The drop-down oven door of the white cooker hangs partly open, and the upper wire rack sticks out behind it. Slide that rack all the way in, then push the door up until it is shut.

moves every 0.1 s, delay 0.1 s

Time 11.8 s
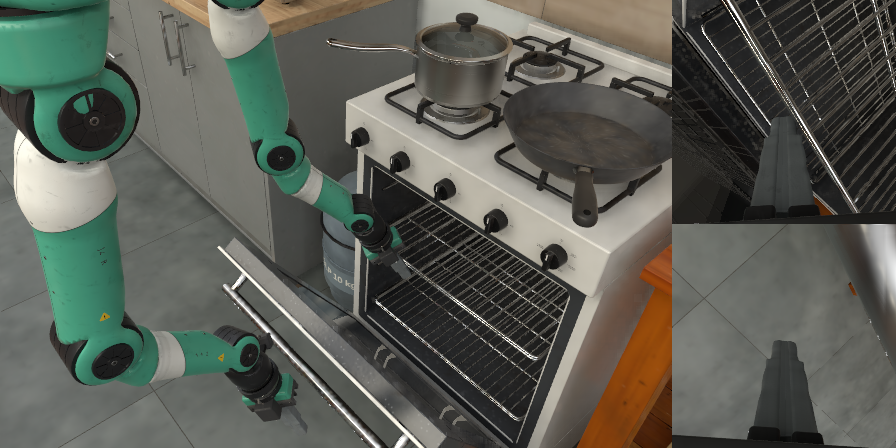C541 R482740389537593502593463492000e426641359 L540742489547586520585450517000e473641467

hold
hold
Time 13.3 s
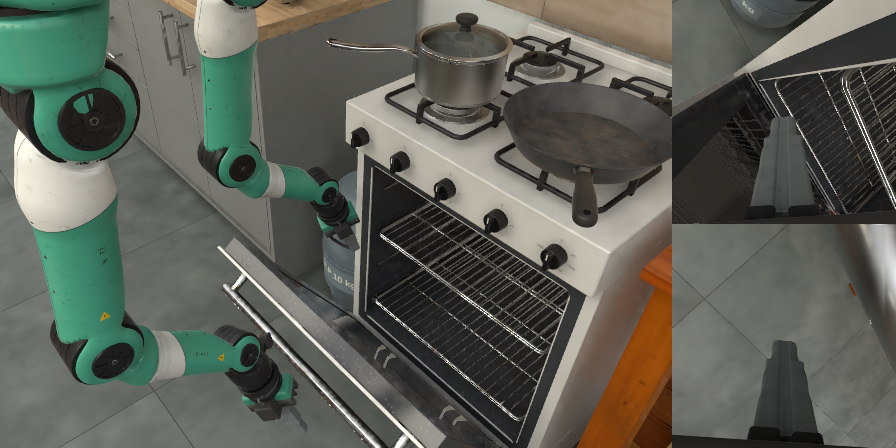C541 R482741389537593502593463492000e426641359 L507734505530591529590463523000e452641456

R523480525507496496500 L439477552507495512500
R525475527507497496500 L440477554507495512500
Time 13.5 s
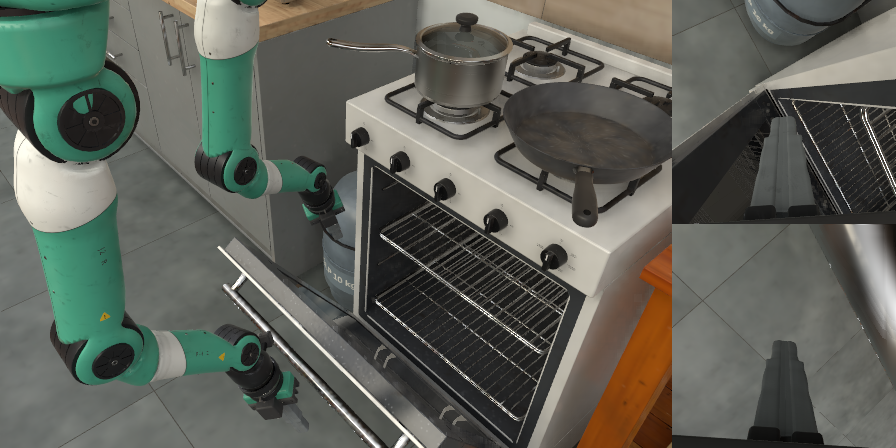C541 R483739390538592504592462493000e426641359 L497731512524592532592468524000e453640452

R527472527507497497500 L443476556507495512500
R529470528507498498500 L445475558507495511540
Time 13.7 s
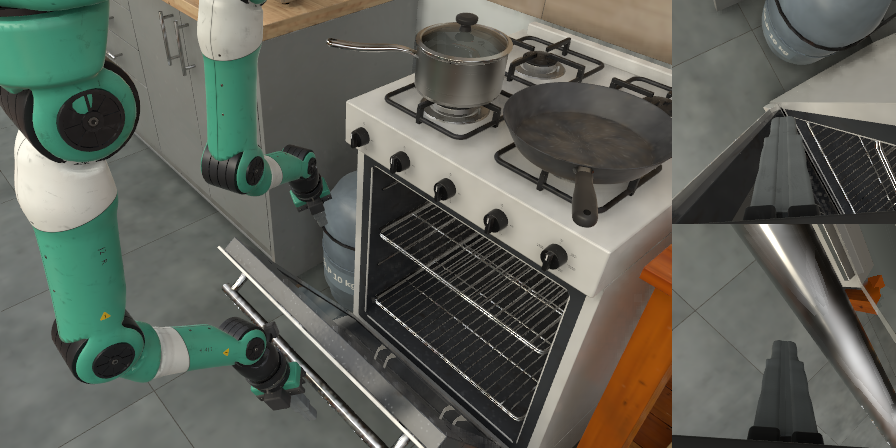C541 R487736395540591509592461493000e426641360 L488728520518592536593472525000e456640450

R533468531507498498500 L448474560508496511540
R545460541509498497500 L452474561508496510540
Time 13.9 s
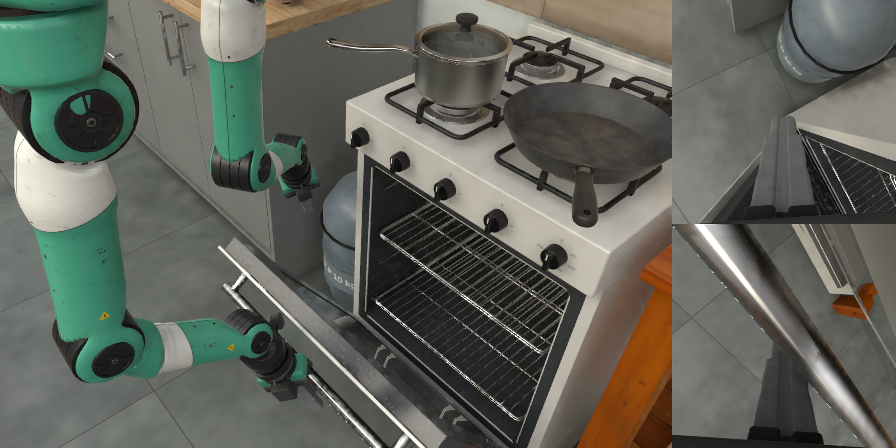C541 R489733397540591512592461493000e426641360 L479724529511591539594477527000e459641452

R551459546509497497500 L466479550506497508540
R553461548508497497500 L479486532504498505540
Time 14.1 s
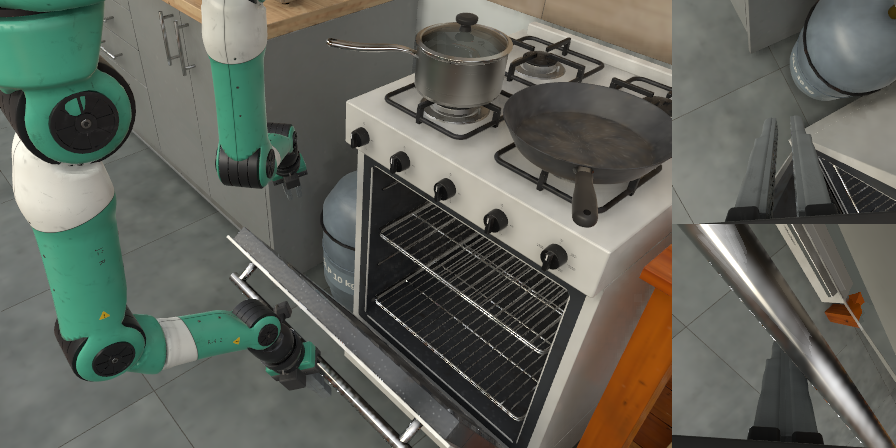C541 R493729400541590514591460493000e427641362 L473721535507590542594480527012e461641456

R554464549507497497500 L492493515502499502540
R556465550507498497500 L500497507501499501532
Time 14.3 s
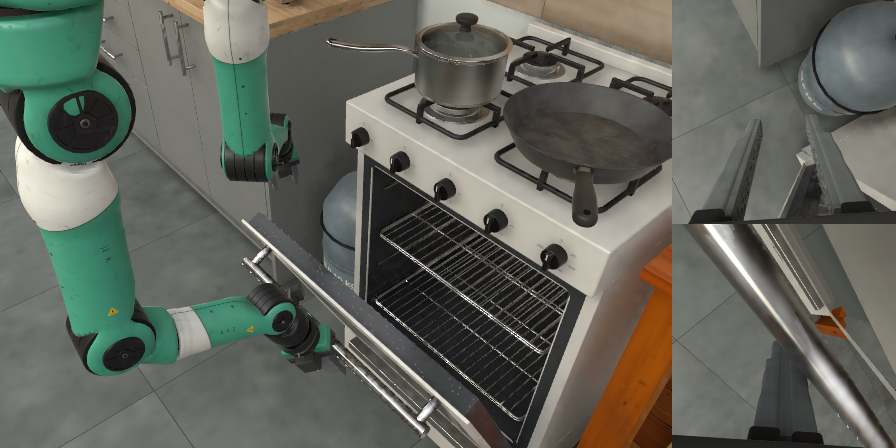C541 R501721408542588521591459492000e430641364 L466718544502589545594483529048e461641460

R557468550507498498500
R556470550506498498500
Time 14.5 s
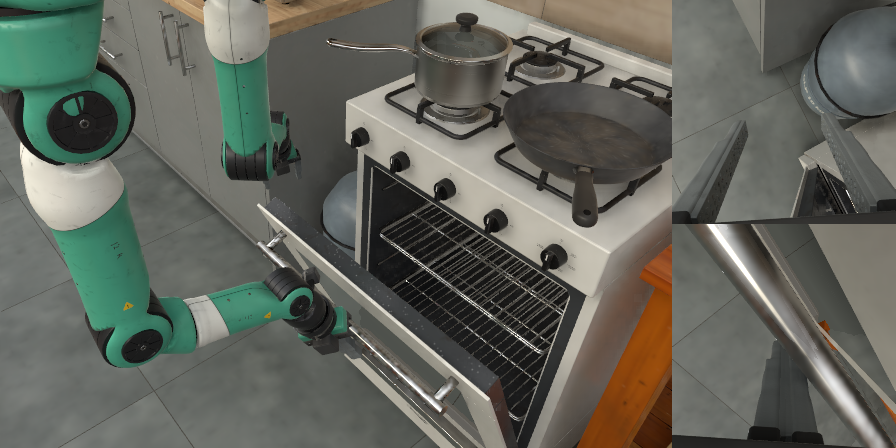C541 R509716414543587524590457492000e435642368 L466717545502589546594483529076e461642460

R556472549505498499500
R556474548505498498500
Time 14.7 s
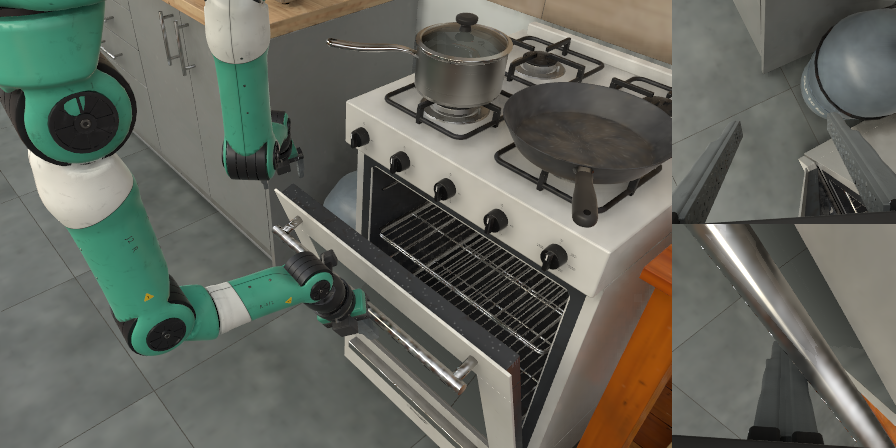C541 R516712422544585528590457491000e442641372 L466717546501589546594484529080e461642460

R554477547505498498500
R551479544
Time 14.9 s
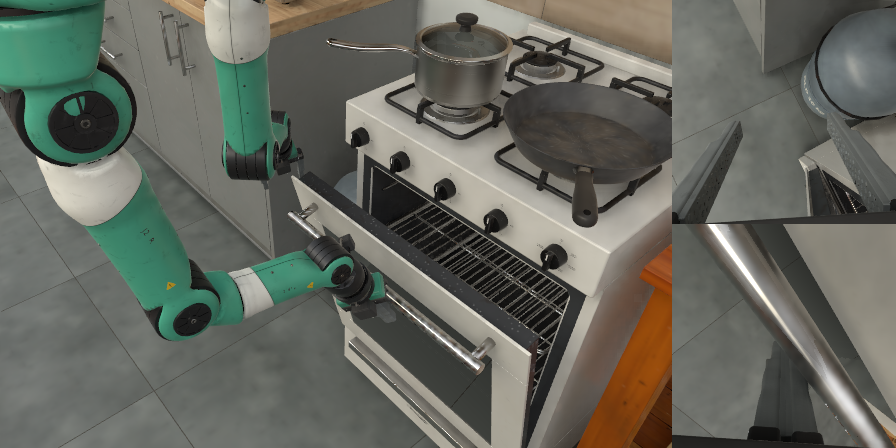C541 R525708428544584531589456491000e449640377 L466717546501589546594484529080e461642460

R546483540503499498500
R541486536503499499500
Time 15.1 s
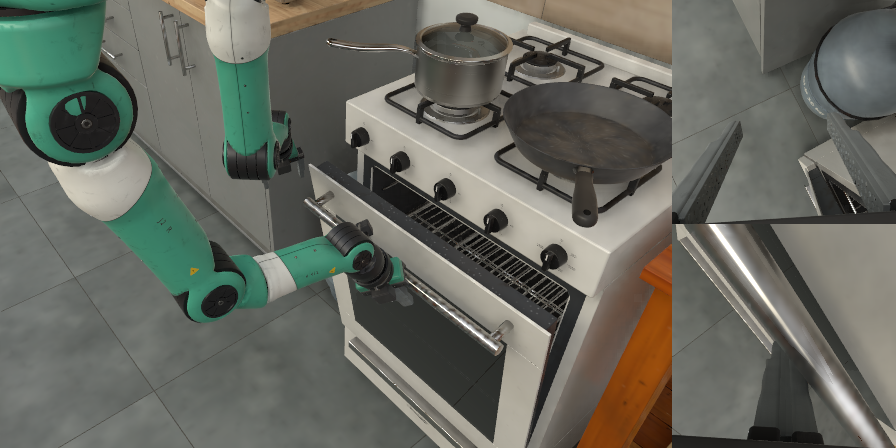C541 R533705435545583533589455491000e457637382 L466717546501589546594484529080e461642460

R536489531503499499500
R530493526
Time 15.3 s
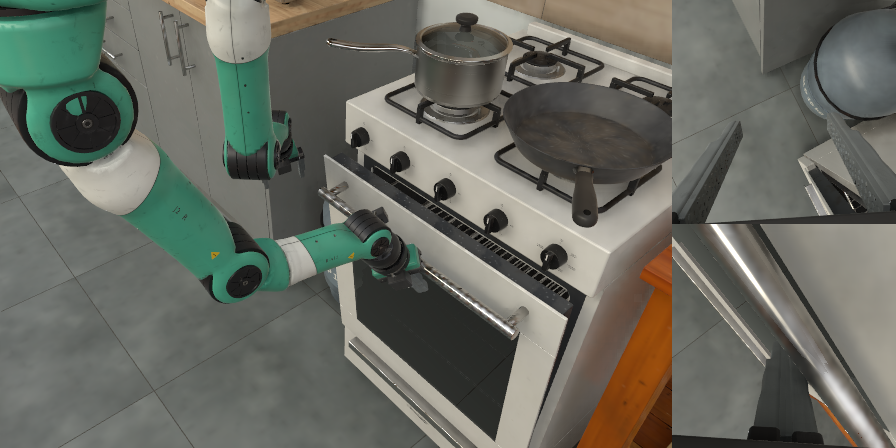C541 R540703441546582535588454490000e464634387 L466717546501589546594484529080e462642460

R521496518
R512498511501500499500
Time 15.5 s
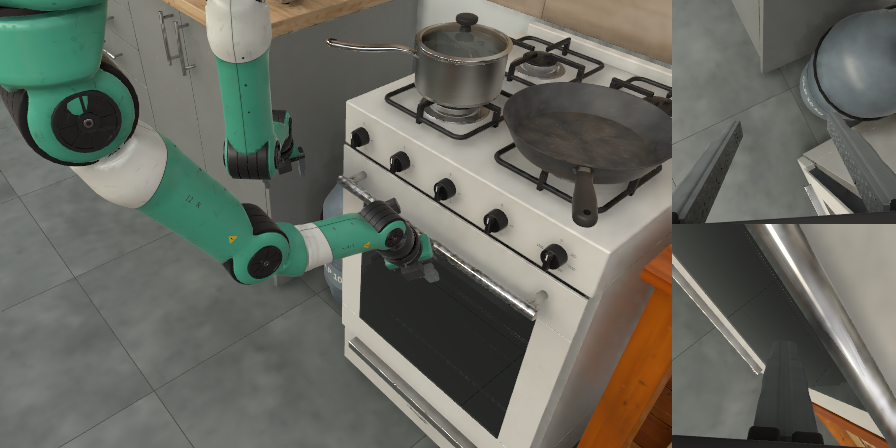C541 R545702446546581536588454490000e470630391 L466717546501589546594483529080e462642460

hold
hold
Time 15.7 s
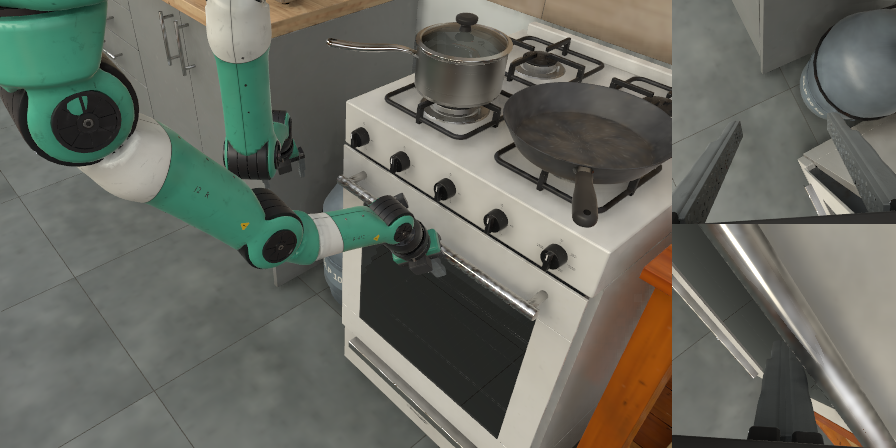C541 R548701448546581536588454490000e473626394 L466717546501589546594483529080e461642460

R500500500
hold
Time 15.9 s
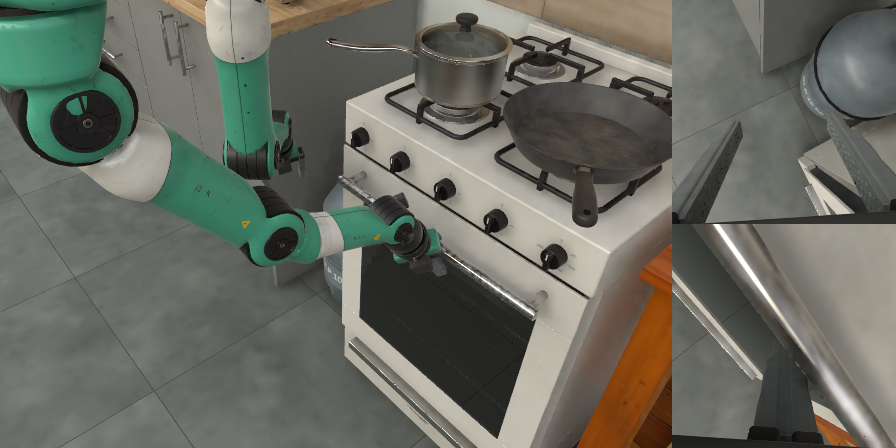C541 R548701448547581537588454490000e474626394 L466717546501589546594484529080e461642460

R499500499
R487506488499500502500
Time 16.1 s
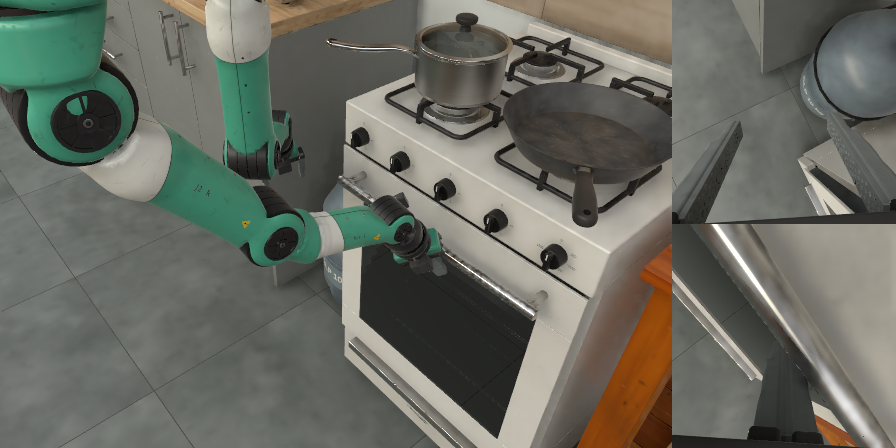C541 R548701449547580537588454490000e473626394 L466717546501589546594484529080e461642460

R471514475497500503540
R455521462496500505540
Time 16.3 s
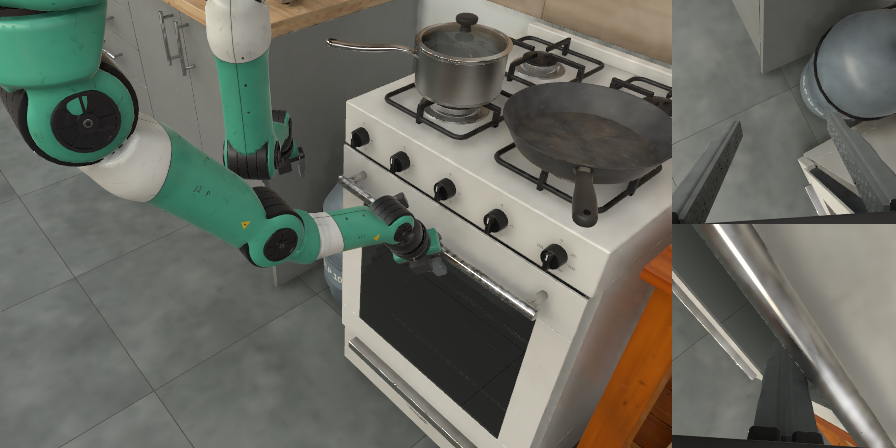C541 R548701448546581537588454490000e473627394 L466717546501589546594484529080e461642460

R447525456495500505540
R445525454495500506540
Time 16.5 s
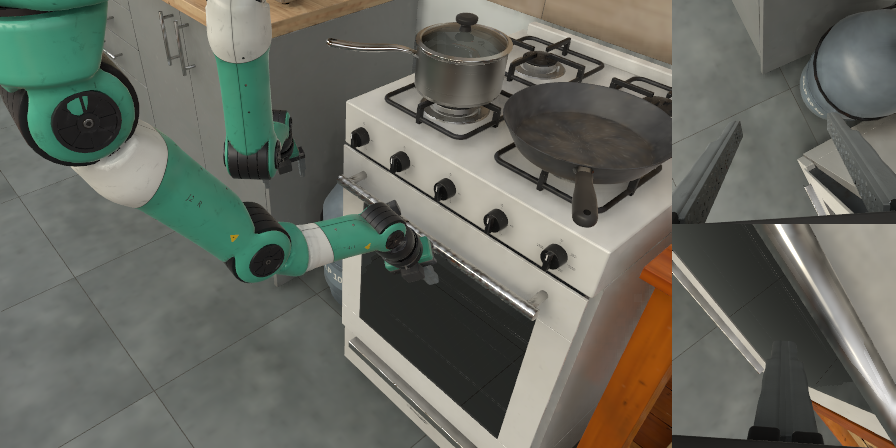C541 R542704443544582535589456491000e467632389 L466717546501589546594484529080e461642460

R446525455495500506540
R458519465496500505540
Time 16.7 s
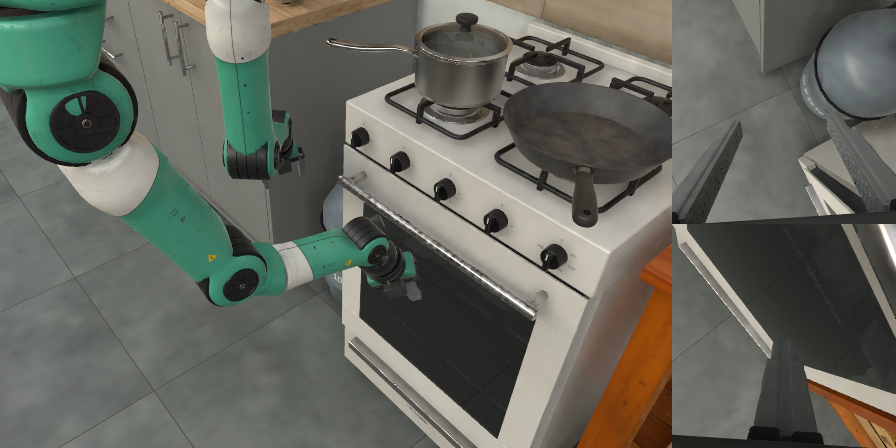C541 R533708436542584533590458492000e459636384 L466717546501589546594484529080e461642460

R474512478498500503540
R489505491499500501540
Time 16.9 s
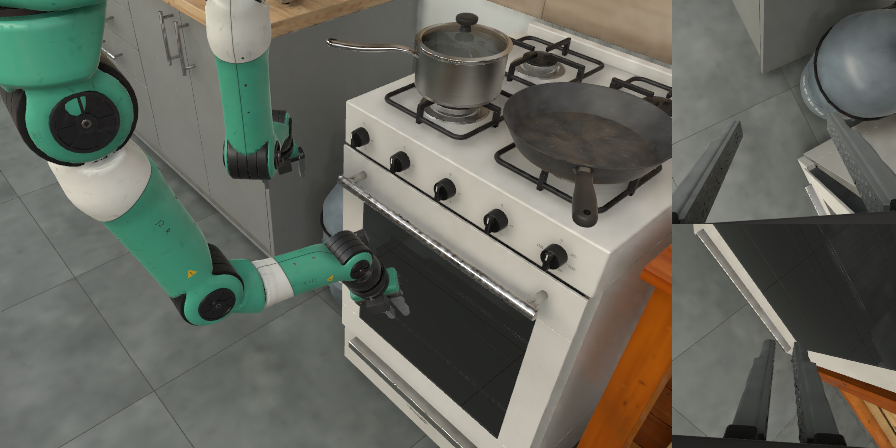C541 R525711430539587531592461493023e453639379 L466717546501589546594484529080e461642460

R498502498500500500540
R500501500500500500528
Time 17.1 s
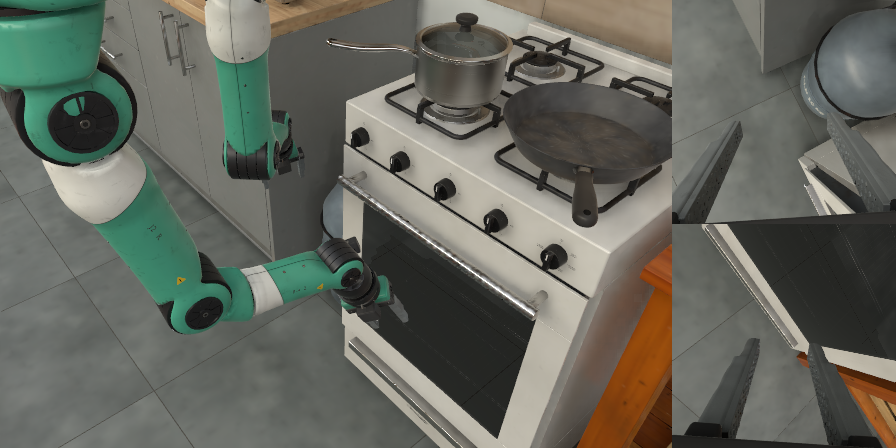C541 R522713427539587530592462493052e450640377 L466717546501589546594484529080e461642460

hold
R500500500
